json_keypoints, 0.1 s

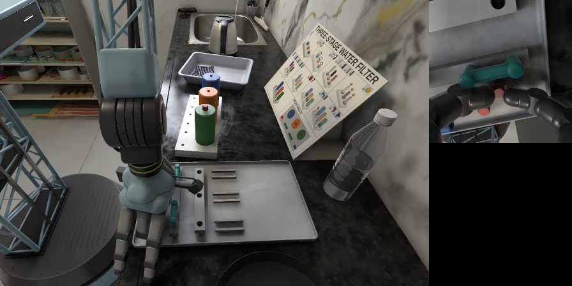R 534 -341 18, 0 -4 -100, -31 -95 4, 8, tips 0 -19 157, 30 119 162, 0 13 160, -30 119 162. Base. Camera 618 -618 516, 9 72 -69, 99 -10 3
{"arm": {"points": [534.7, -336.0, 137.6, 538.6, -327.3, 17.1, 529.8, -354.3, 18.2], "thumb": [0.0, -18.5, 157.4], "index": [30.3, 118.9, 161.9], "middle": [0.0, 13.1, 159.5], "ring": [-30.3, 118.8, 162.1]}, "base": [0.0, 0.0, 0.000]}

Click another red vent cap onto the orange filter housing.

{"arm": {"points": [534.8, -332.4, 158.4, 537.2, -327.7, 38.1, 531.4, -346.8, 38.9], "thumb": [0.0, -15.5, 155.7], "index": [30.3, 110.9, 167.9], "middle": [0.0, 8.4, 157.7], "ring": [-30.3, 110.8, 168.1]}}
